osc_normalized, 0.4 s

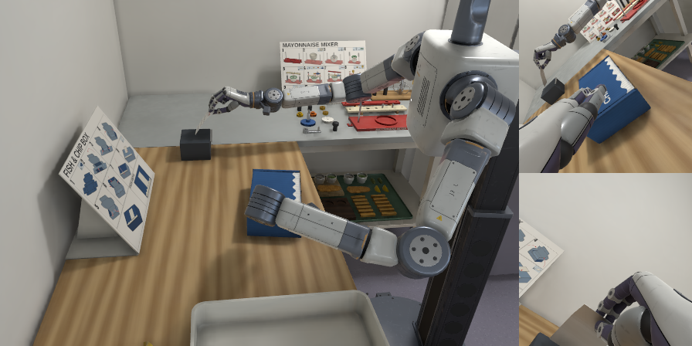R 744 -343 179, 81 12 -57, 57 8 82, 0, tips 15 41 123, 23 52 125, 5 51 125, -10 41 57, -22 41 52. L 511 235 95, 0 -17 -99, 0 99 -17, 30, tips 55 -104 74, 26 -143 97, 4 -154 102, -18 -145 97, -40 -123 85. Base. Camera 502 1120 797, 4 -86 -51, -100 -5 1

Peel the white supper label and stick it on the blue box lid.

[-0.300, 0.405, 0.020, -0.002, -0.007, -0.035, 1.00, 0.000, 0.000, 0.000, 0.000, 0.000, 0.000, 0.000, 0.000, 0.000, 0.001, 0.006, -0.006, -0.002, 0.004, -0.006, 0.000, 0.000, 0.000, 0.000, 0.000, 0.000, 0.38, 0.000, 0.000, 0.000, 0.000, 0.000, 0.000, 0.000, 0.000, 0.000, 0.000, 0.000, 0.000, 0.000, 0.000, 0.000, 0.000, 0.000, 0.000]
